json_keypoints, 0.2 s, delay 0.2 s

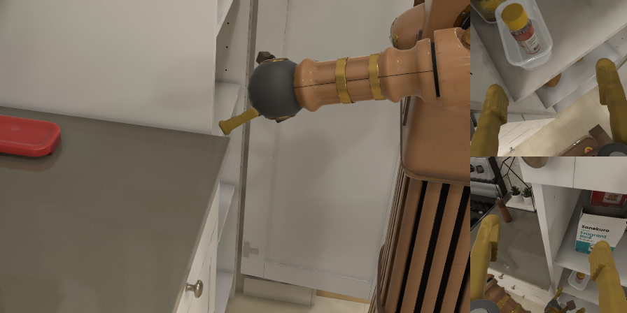R 394 -86 1377, 86 36 -35, 25 -91 -32, 100. L 447 -119 904, 68 -30 -66, -40 -92 0, 100. Camera 255 1247 1768, 12 -81 -58, -98 -18 4
{"right": {"points": [290.4, -129.1, 1419.0, 378.6, -30.8, 1395.8, 409.0, -140.3, 1357.3]}, "left": {"points": [365.2, -83.3, 983.4, 423.3, -174.1, 903.7, 471.3, -64.6, 903.7]}}

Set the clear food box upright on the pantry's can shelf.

{"right": {"points": [290.5, -129.2, 1418.8, 378.7, -30.8, 1395.8, 409.1, -140.2, 1357.1]}, "left": {"points": [363.1, -83.5, 983.7, 421.0, -174.3, 903.7, 469.2, -64.4, 903.9]}}
